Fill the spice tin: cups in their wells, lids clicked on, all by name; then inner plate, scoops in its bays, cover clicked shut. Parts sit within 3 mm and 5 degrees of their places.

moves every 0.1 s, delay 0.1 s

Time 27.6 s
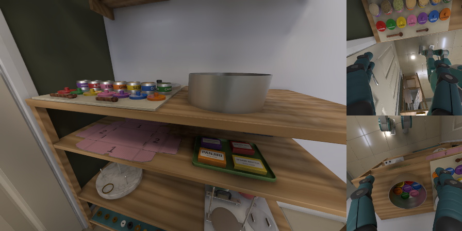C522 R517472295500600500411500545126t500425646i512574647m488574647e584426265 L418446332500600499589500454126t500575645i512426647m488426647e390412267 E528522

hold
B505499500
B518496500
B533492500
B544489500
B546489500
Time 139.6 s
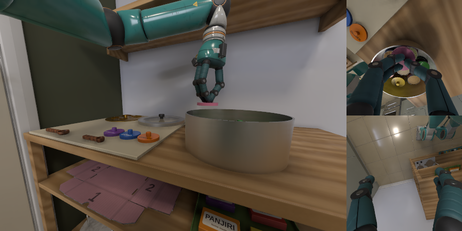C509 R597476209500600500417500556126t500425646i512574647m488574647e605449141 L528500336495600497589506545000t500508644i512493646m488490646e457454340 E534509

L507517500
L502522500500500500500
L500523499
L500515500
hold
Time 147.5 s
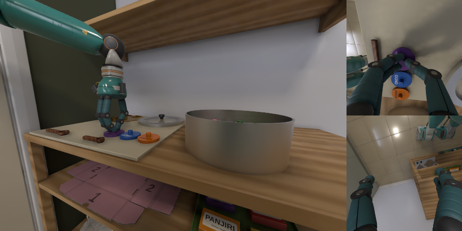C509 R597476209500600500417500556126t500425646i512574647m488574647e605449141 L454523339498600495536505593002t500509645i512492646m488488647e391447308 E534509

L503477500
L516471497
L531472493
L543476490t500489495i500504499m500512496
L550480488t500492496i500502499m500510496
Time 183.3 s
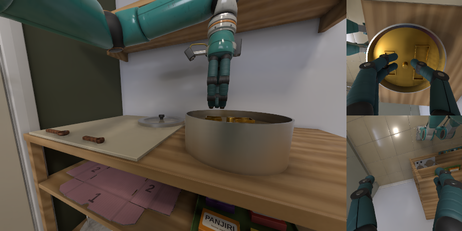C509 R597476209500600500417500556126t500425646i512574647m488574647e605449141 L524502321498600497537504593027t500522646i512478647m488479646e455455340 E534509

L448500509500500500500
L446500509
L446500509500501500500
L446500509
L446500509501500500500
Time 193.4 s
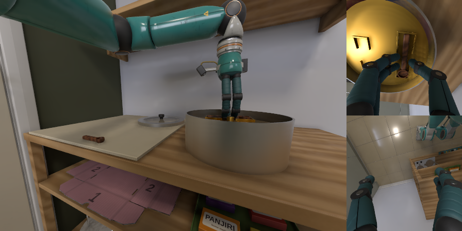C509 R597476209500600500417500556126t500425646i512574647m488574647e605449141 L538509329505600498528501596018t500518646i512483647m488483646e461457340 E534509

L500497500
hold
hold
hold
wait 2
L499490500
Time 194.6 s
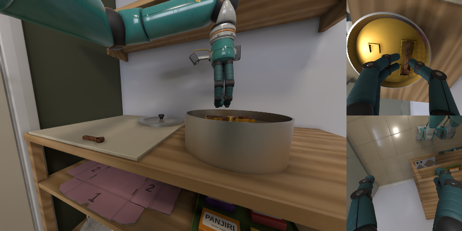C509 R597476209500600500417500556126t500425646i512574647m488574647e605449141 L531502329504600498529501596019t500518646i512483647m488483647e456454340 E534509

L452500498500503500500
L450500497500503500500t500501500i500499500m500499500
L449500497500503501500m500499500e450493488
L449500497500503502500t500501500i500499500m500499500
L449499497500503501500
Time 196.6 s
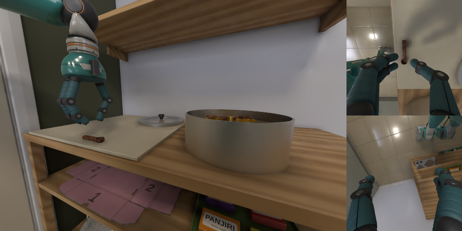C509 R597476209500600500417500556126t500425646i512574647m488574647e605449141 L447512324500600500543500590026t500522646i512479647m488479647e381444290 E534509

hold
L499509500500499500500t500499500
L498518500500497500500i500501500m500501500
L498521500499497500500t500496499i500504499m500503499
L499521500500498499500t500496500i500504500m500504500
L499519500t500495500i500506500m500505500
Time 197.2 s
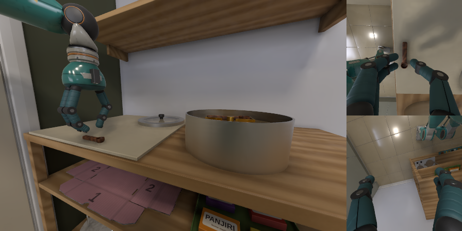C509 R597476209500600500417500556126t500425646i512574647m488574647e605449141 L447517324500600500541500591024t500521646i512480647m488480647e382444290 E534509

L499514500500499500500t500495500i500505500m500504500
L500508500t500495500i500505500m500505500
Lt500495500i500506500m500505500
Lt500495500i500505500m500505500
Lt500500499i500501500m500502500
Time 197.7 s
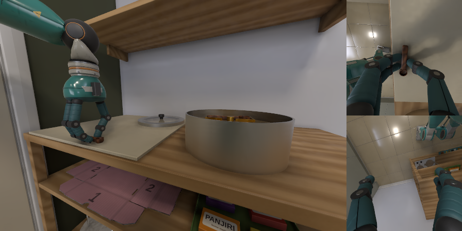C509 R597476209500600500417500556126t500425646i512574647m488574647e605449141 L446524324500600500539500592011t500514645i512487647m488486647e382444292 E534509

Lt500496498i500503498m500502499
Lt500492496i500506497m500505497
Lt500489496i500507497m500507497
hold
hold
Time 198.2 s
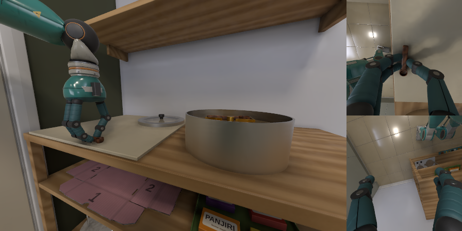C509 R597476209500600500417500556126t500425646i512574647m488574647e605449141 L446524324500600500539500592008t500513645i512488646m488488646e382444292 E534509

L501489500i500507497
L505477499e498504498
L519473496
L535475494500499500500
L545478492
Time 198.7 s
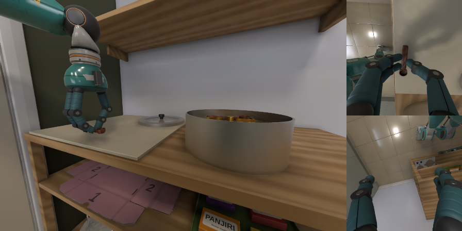C509 R597476209500600500417500556126t500425646i512574647m488574647e606449141 L448518323500600500539500592008t500512645i512488646m488488646e382445293 E534509

L548480491499499500500
L549481490
L549482490500498500500
L550485491500498500500e549504545
L551488491
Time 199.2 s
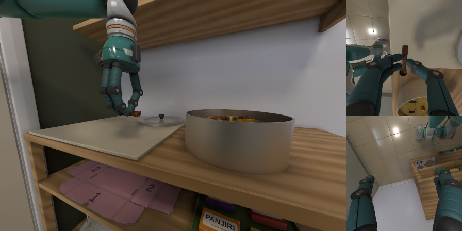C509 R597476209500600500417500556126t500425646i512574647m488574647e606449141 L475506318500600500537500593008t500512645i512488646m488488646e400448318 E534509

L551493490500499500500
L552497489500498499500
L552499490
L552500490500499500500e560501516
L551501490500499500500e557499510
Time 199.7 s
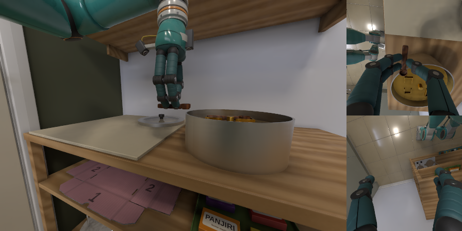C509 R597476209500600500417500556126t500425646i512574647m488574647e606449141 L502502313500600500534500594008t500512645i512488646m488488646e431450336 E534509

L550501490500498499500
L544503492
L536506493
L524513496
L513518498500499500500
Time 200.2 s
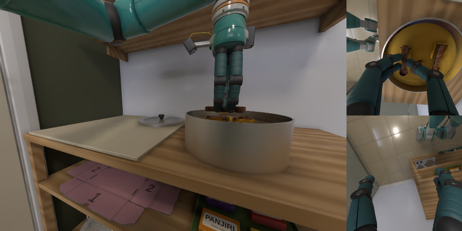C509 R597476209500600500417500556126t500425646i512574647m488574647e605449141 L525503309500600500532500595008t500512645i512488646m488488646e459451339 E534509

L504513499
hold
hold
L500500501
hold
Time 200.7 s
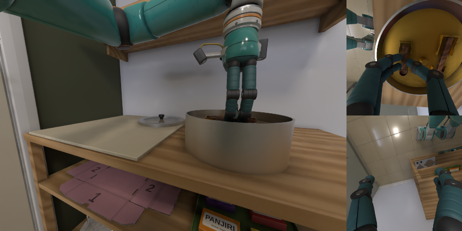C509 R597476209500600500417500556126t500425646i512574647m488574647e605449141 L530508308500600500532500595008t500512645i512488646m488488646e462454339 E534509

hold
hold
L500499500498500494500
L500498501496499490500
L499500502496499491500
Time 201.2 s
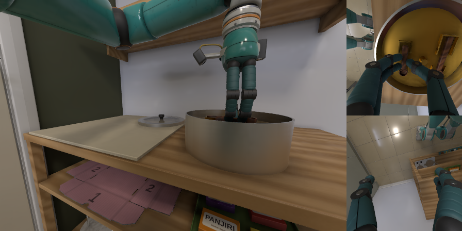C509 R597476209500600500417500556126t500425646i512574647m488574647e605449141 L531508308503600499532500595008t500512645i512488646m488488646e460454339 E534509

L499502501497500494500
L500503500499500497500
L500502500
L498501501
L497501501
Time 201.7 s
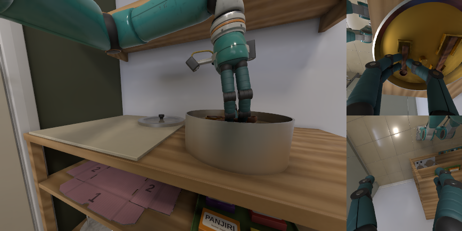C509 R597476209500600500417500556126t500425646i512574647m488574647e605449141 L531509308513599495531501595008t500512645i512488646m488488646e454456340 E534509

hold
Lt500493497i500505498m500505498
Lt500498499i500502499m500502499
Lt500501500i500499500m500499500
Lt500502500i500498500m500498500
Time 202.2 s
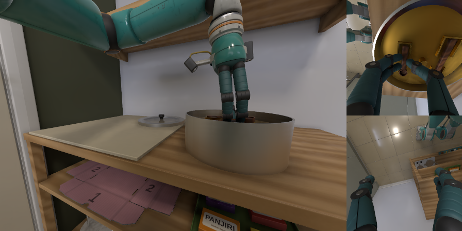C509 R597476209500600500417500556126t500425646i512574647m488574647e605449141 L530509308513599495531501595008t500513645i512488646m488487646e453456340 E534509

Lt500503500i500496500m500496500
hold
Li500496501m500498500
Li500496501
Li500496501
Li500495501
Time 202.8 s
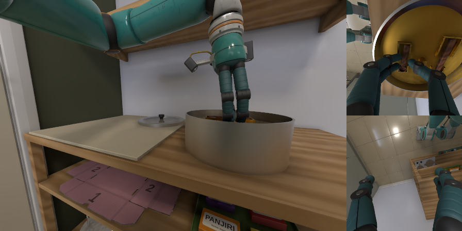C509 R597476209500600500417500556126t500425646i512574647m488574647e605449141 L530509308513599495531501595015t500516645i512486646m488483646e453456340 E534509

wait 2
L500499500i500495502
L500498500
L500497500t500501500i500498501
Li500501500
Li500502499
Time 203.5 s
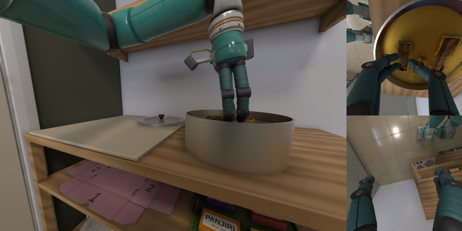C509 R597476209500600500417500556126t500425646i512574647m488574647e605449141 L530508308513599495531501595018t500517645i512481647m488483646e453456340 E534509

Lt500501500
hold
Li500501500
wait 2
L500500500500500501500
L500501500501500503500
L501501499502500504500
L501501499502500503500
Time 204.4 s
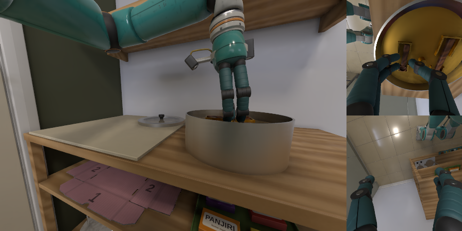C509 R597476209500600500417500556126t500425646i512574647m488574647e605449141 L530508308512599495531501595018t500518645i512483647m488483646e454456340 E534509

L501501499501500503500
L501501499501500503500
L501501499501500504500
L500501499501500504500
L501501499501500503500
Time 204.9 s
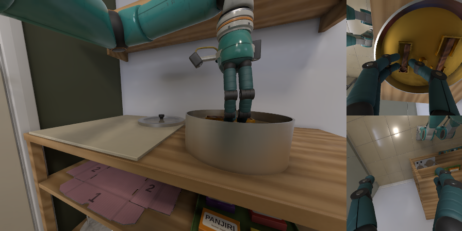C509 R597476209500600500417500556126t500425646i512574647m488574647e605449141 L530509308505600498531500595018t500518645i512483647m488483646e459455340 E534509

L501501500502500503500
L500501500
hold
hold
L500500500t500496500i500504500m500504500
Lt500495500i500505500m500505500
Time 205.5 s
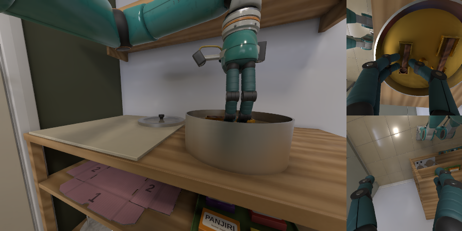C509 R597476209500600500417500556126t500425646i512574647m488574647e605449141 L530509308501600500531500595018t500518645i512483647m488483646e462455339 E534509

Lt500495500i500505500
Lt500495500i500501500m500505500
Lt500495500i500500499m500505500
Lt500495500m500505500
Lt500495500m500505500
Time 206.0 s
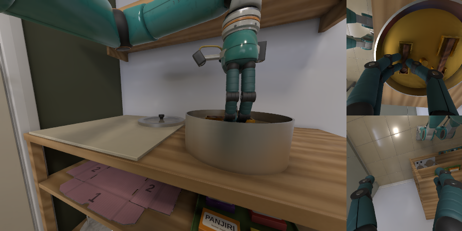C509 R597476209500600500417500556126t500425646i512574647m488574647e605449141 L530509308501600500531500595007t500511645i512485647m488490647e462455339 E534509

Lt500498499i500504499m500502499
Lt500495498i500507499m500505498
Lt500495497i500508498m500505497
Lt500494497
Lt500494497i500504499m500505498
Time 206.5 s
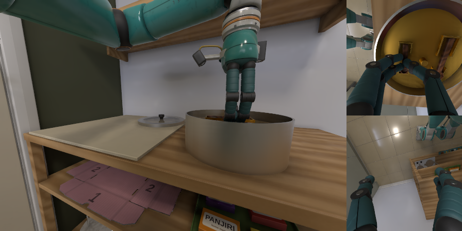C509 R597476209500600500417500556126t500425646i512574647m488574647e605449141 L530509308501600500531500595000t500506645i512491645m488493646e462455339 E534509

hold
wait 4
Lt500499499i500499500m500502499
Lt500506500i500494501m500495500
Lt500511501i500491501m500490500
Lt500512501i500491501m500490501
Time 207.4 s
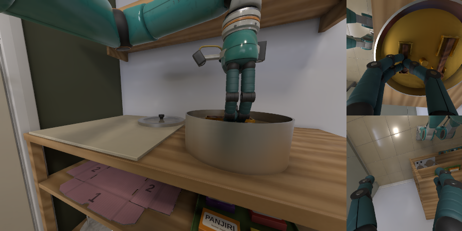C509 R597476209500600500417500556126t500425646i512574647m488574647e605449141 L530509308501600500531500595000t500507644i512492645m488493646e462455339 E534509

hold
hold
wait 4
L500499500
L500498500
L500497500
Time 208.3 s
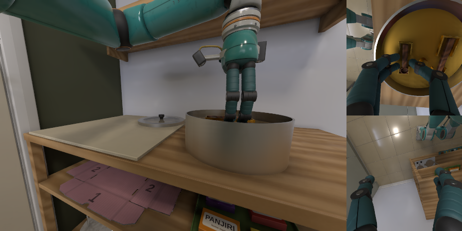C509 R597476209500600500417500556126t500425646i512574647m488574647e605449141 L530509308501600500531500595019t500519645i512483646m488484647e462455339 E534509

L500497500
hold
hold
hold
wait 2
L499490502
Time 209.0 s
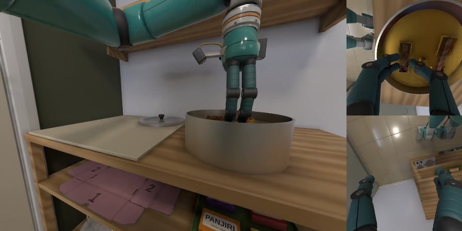C509 R597476209500600500417500556126t500425646i512574647m488574647e605449141 L530508308501600500531500595019t500519645i512483646m488484647e462454339 E534509

L497481505i500499500m500498500e495489498
L492483514e487490499
L487491524500501500500t500502500i500498500m500497500e479497501
L481497535500502500500e470502502
L476500543500502500500t500503500i500497500m500497500e466504501
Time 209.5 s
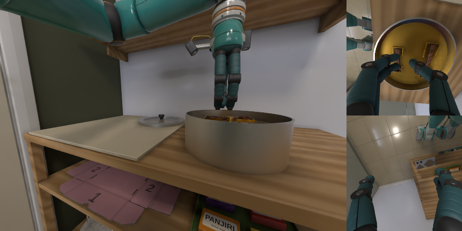C509 R597476209500600500417500556126t500425646i512574647m488574647e605449141 L527502314501600500531500595020t500519645i512482646m488482647e456451339 E534509

L474500547500502500500e466502499
L474500548500502500500t500503500i500497500m500497500
L474500548500502500500
L473500548501502500500t500503500i500497500m500497500
L473501548501503501500
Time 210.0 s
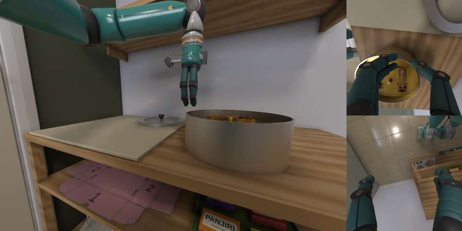C509 R597476209500600500417500556126t500425646i512574647m488574647e605449141 L512502341501600499535500594028t500523645i512478646m488478647e439453338 E534509

L473501548t500503500i500497500m500497500
L474500548500502500500
L474500548501502500500t500504500i500496500m500497500
L473500548501503500500i500497500
L473500548t500503500i500497500m500497500
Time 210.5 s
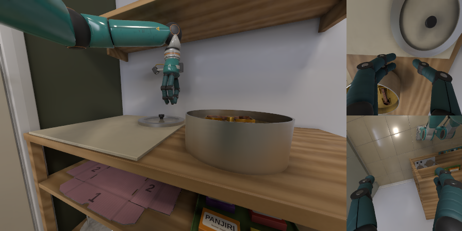C509 R597476209500600500417500556126t500425646i512574647m488574647e605449141 L498502367500600500539500592036t500527645i512474646m488474647e430455337 E534509

L474502546501502500500i500498500e502500501
L477506542501502500500m500498500
L485513528
L493520513501501501500
L498514504
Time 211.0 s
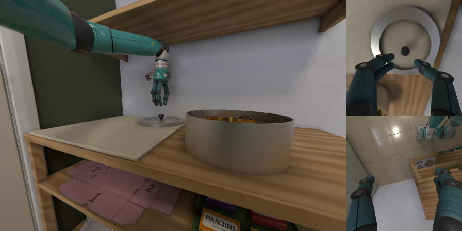C509 R597476209500600500417500556126t500425646i512574647m488574647e605449141 L487506387501600499542500591041t500529645i512472647m488471647e431457337 E534509

L500505501
hold
hold
hold
L499509501t500498500i500502500m500502500
L499518502t500495499i500505499m500505499
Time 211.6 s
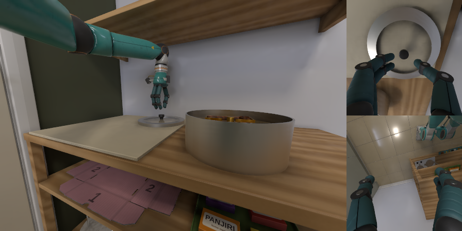C509 R597476209500600500417500556126t500425646i512574647m488574647e605449141 L487509387500600500542500591041t500529645i512472647m488471647e431458338 E534509

L499522502t500498500i500502500m500502500
L500519501t500493499i500506499m500506499
L500517500t500499500i500501500m500501500
L500514500t500495499i500505499m500505499
L500509500t500497501i500504501m500504501
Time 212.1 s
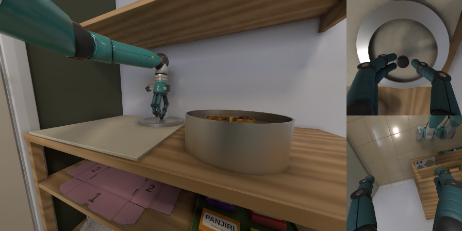C509 R597476209500600500417500556126t500425646i512574647m488574647e605449141 L487519388500600500542500591031t500524644i512476646m488476646e430462338 E534509

hold
Lt500498501i500503501m500504501
L500500500t500496501i500505500m500501500
Lt500495500i500506500m500500499
Lt500495500
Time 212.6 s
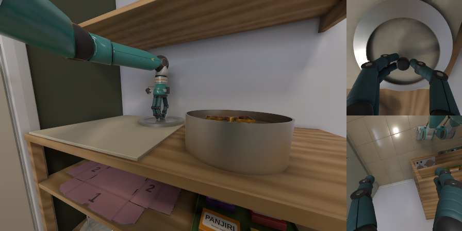C509 R597476209500600500417500556126t500425646i512574647m488574647e605449141 L487521388500600500542500591023t500520645i512481647m488479647e430462338 E534509

Lt500494497i500505498m500508498
Lt500486494i500511495m500515496
Lt500478489i500518492m500521493
Lt500478489
Lt500478489
Lm500519493
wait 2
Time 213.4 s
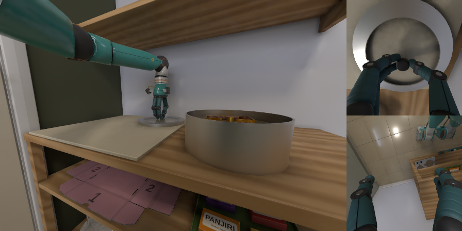C509 R597476209500600500417500556126t500425646i512574647m488574647e605449141 L487521388500600500542500591017t500517645i512484646m488481646e430463338 E534509

hold
L500498500
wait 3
L501488499
L502476497
L508468489
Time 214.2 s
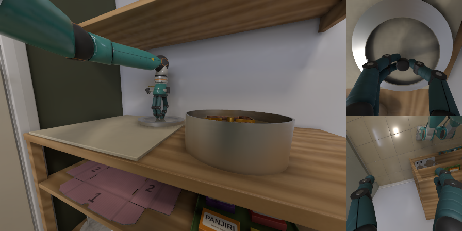C509 R597476209500600500417500556126t500425646i512574647m488574647e605449141 L487519388500600500542500591017t500517645i512484646m488481646e430462338 E534509

L515467479500499500500
L521468470
L525472465499499500500e504486498
L527479462499499500500
L528485460499499500500
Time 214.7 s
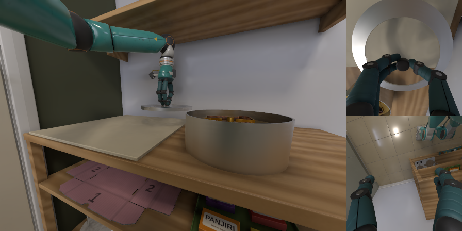C509 R597476209500600500417500556126t500425646i512574647m488574647e605449141 L495503376500600500541500591017t500517645i512484646m488481646e431455337 E534509

L528492460500499500500
L528497461500498500500
L527499461
L527499461499499499500
L528499461499499499500
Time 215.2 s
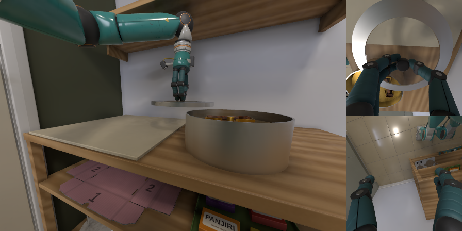C509 R597476209500600500417500556126t500425646i512574647m488574647e605449141 L510499355500600501539499592017t500517645i512484646m488481646e437453338 E534509

L528499460499499500500e523496502
L527499461e526494501
L526499463500499500500
L521500469
L516499477499499500500
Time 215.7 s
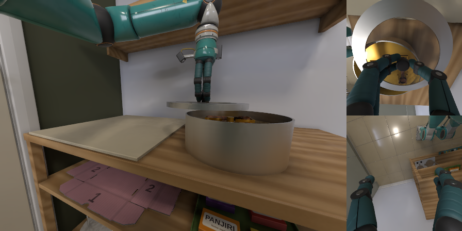C509 R597476209500600500417500556126t500425646i512574647m488574647e605449141 L524499334500600500537500593017t500517645i512484646m488481646e450452339 E534509

L508499488
L503499496
hold
hold
hold
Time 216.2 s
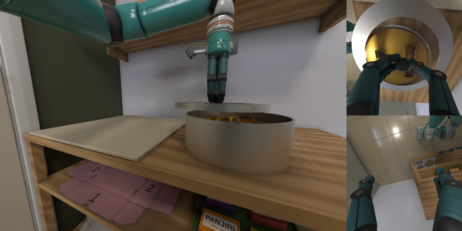C509 R597476209500600500417500556126t500425646i512574647m488574647e605449141 L528499327500600500536500593017t500517645i512484646m488481646e455452339 E534509

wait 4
L499500500
hold
L500500500
hold
hold
L505499494
L510499487
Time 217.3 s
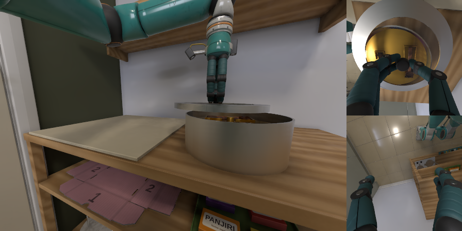C509 R597476209500600500417500556126t500425646i512574647m488574647e605449141 L528500328500600500536500593017t500517645i512484646m488481646e455452339 E534509

L512500484
L512501484
L509502488
L506502491
L503503496
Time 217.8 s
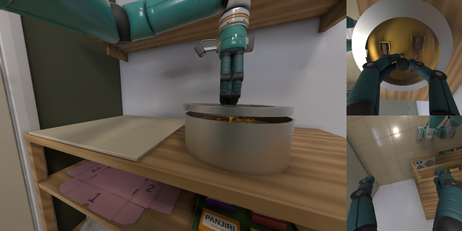C509 R597476209500600500417500556126t500425646i512574647m488574647e605449141 L534500321500600500536500593017t500517645i512484646m488481646e461452339 E534509

L501504499
L500506500
L500507500
L500507500
L500507500
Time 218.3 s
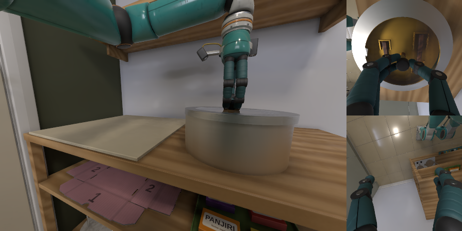C509 R597476209500600500417500556126t500425646i512574647m488574647e605449141 L534503319500600500536500593017t500517645i512484646m488481646e462453339 E534509

L501506500
L501506500
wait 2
L501508501
L501509501
L501511501
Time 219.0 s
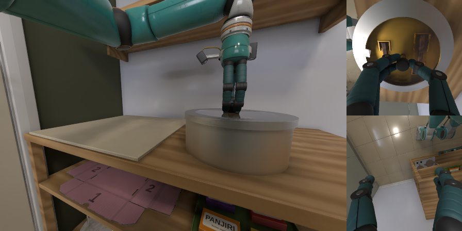C509 R597476209500600500417500556126t500425646i512574647m488574647e605449141 L534505319500600499536500593017t500516644i512484646m488481646e462454339 E534509

L501513501
L501515501
L501516501
L501517501
L501518501
L501519501
hold
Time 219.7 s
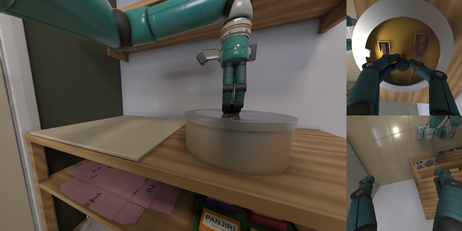C509 R597476209500600500417500556126t500425646i512574647m488574647e606449141 L534505320501600500536500593017t500516644i512484645m488481645e462455340 E534509

L501520501
L501521501
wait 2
L501512501t500489496i500508498m500510498
L501503501t500499500i500501500m500501500
L501500500t500502500i500499500m500499500
L501499500t500503500i500498500m500498500
L501498500t500504500i500497500m500497500
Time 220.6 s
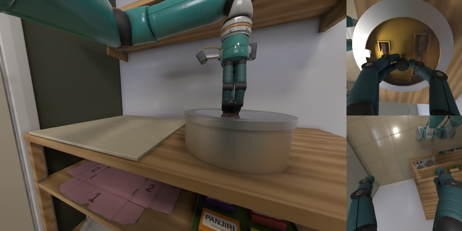C509 R597476209500600500417500556126t500425646i512574647m488574647e605449141 L534505319500600499536501593020t500518644i512483646m488480646e462454339 E534509

Lt500506500i500494500m500496500
L501498500t500506501i500493500m500495500
L500498500t500506501i500492500m500495500
L500491500t500505501
L498484499t500506501i500495501m500496501e497489498
